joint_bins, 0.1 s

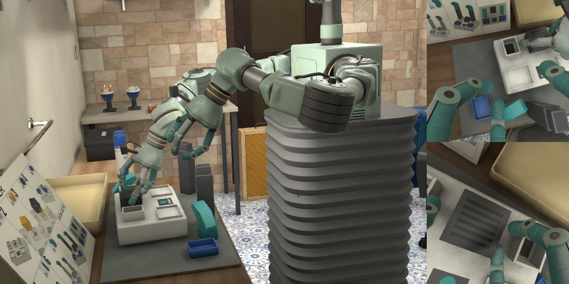R joints 86 1 -100 70 -145 82 -37, 651 61 882, 51 2 -86, 3 -100 0, 68, tips 0 -79 145, 17 13 146, -23 12 147. L joints 88 58 -75 128 -143 98 -32, 521 239 1038, 58 -12 -81, 23 -93 30, 48, tips 0 62 147, 13 -7 147, -16 -10 147. Torso joints 348. Base. Camera 616 1320 1334, -16 -96 -25, -98 18 -5

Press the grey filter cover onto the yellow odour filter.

128 129 128 130 128 128 129 127 128 128 129 129 128 128 131 126 127 128 128 128 128 128 128 128 87 128 128 128 128 128 128 128 128 128 128 128 128 128
